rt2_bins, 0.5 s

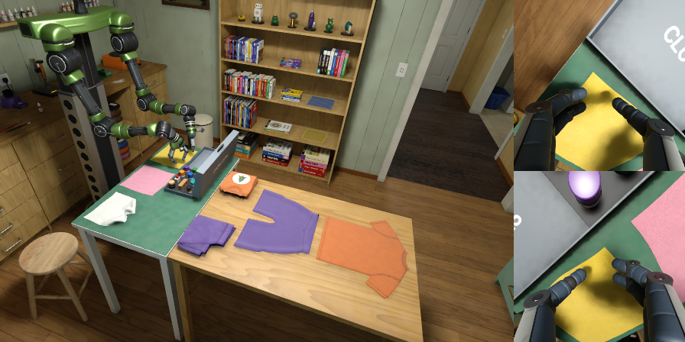R 571 -60 846, 0 -1 -100, -57 -82 1, 36, tips 0 -27 146, 12 26 147, -12 26 147. L 573 98 846, 0 1 -100, 62 -79 -1, 36, tips 0 27 146, 12 -26 147, -12 -26 147. Base. Camera 1468 -1369 1895, -24 78 -58, 94 33 6

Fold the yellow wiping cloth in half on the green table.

0 128 128 113 128 128 128 181 128 128 128 128 128 128 128 128 128 128 127 113 128 128 128 181 128 128 128 128 128 128 128 128 128 128 128 128
